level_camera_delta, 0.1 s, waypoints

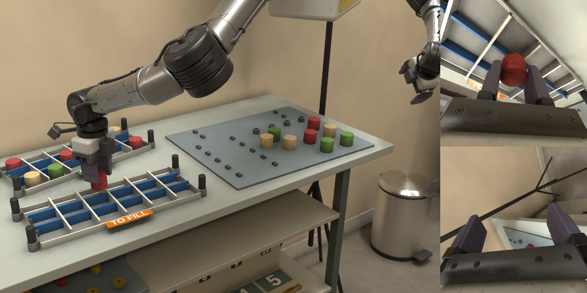R 585 485 1508, -7 69 72, 23 71 -67, 94. L -289 562 1078, 0 100 1, 45 -1 89, 37. Base. Camera 644, 0 42 91, 100 0 0

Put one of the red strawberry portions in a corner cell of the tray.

R500500500 L400500450499500501497 B500500500
